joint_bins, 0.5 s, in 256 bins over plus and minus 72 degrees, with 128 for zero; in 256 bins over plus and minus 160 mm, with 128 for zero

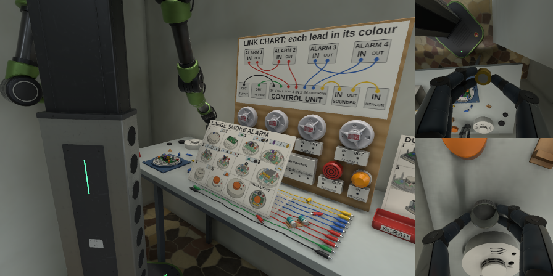R joints 12 25 38 -26 -27 -143, 613 -354 29, -1 0 -100, -87 50 1, 43, tips 0 -30 145, 12 30 146, -12 30 147. L joints -35 -25 128 -37 -91 -109, 309 134 222, -2 -2 -100, 77 64 -3, 23, tips 0 21 145, 12 -20 147, -12 -19 147. Torso joints 823. Base. Camera -780 -391 474, 96 5 -27, 5 -100 1

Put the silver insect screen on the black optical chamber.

128 120 150 137 114 117 57 128 128 128 128 127 128 128 128 128 128 128 128 128 128 128 16 128 128 128 128 128 128 128 128 128 128 128 128 128
